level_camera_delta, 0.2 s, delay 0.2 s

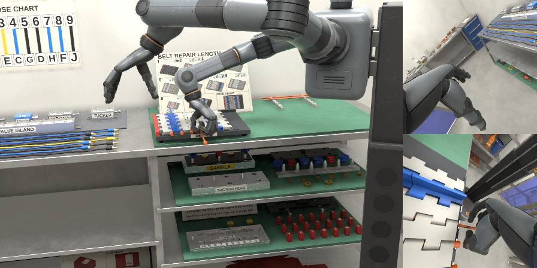R -17 555 1699, -26 97 -3, 93 24 -29, 7, tips 17 29 108, 25 63 109, 6 43 74, -13 40 66. L -195 296 1262, 0 100 0, 100 0 4, 96, tips 17 13 122, 29 -106 123, 6 -107 125, -18 -107 121. Base. Camera 598, -1 31 95, 100 3 0

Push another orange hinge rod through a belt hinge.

R508500453500500500499t500499500i500500500m500500501r500500501 L500500500 B500500500
